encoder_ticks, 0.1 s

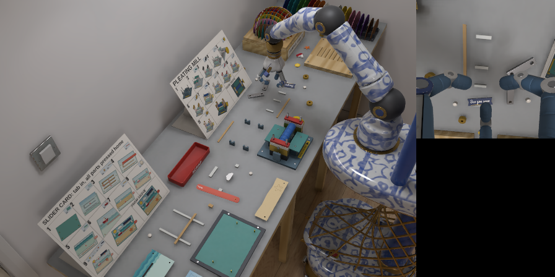R joints 9 42 -12 89 10 51 -1, 546 -156 112, -3 1 -100, 91 -41 -3, 44, tips 0 -30 133, 26 15 132, -26 15 133. Torso joints 580. Base. Camera -43 1120 1290, 42 -54 -73, -84 -53 -9
2156,2526,1910,3066,2165,2633,2034,44,0,-30,133,26,15,132,-26,15,133,580,0,0,2048

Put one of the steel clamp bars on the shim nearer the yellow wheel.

2220,2620,1959,2925,2131,2658,1860,44,0,-30,133,25,15,133,-26,15,132,580,0,0,2048
